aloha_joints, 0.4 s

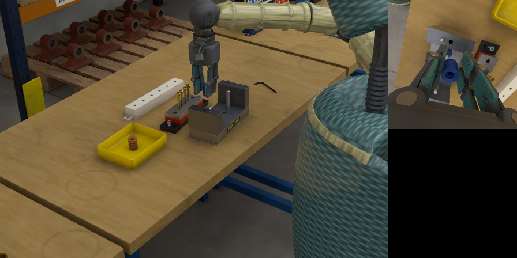R joints 96 39 98 107 99 100 -41, 694 -94 167, 0 1 -100, 94 34 0, 27. Torso joints 558. Base. Camera -605 1041 1051, 66 -55 -51, -65 -76 -3
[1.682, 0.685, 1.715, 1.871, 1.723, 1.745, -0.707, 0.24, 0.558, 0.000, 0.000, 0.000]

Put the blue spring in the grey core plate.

[1.729, 0.820, 1.639, 1.847, 1.729, 1.719, -0.870, 0.19, 0.558, 0.000, 0.000, 0.000]
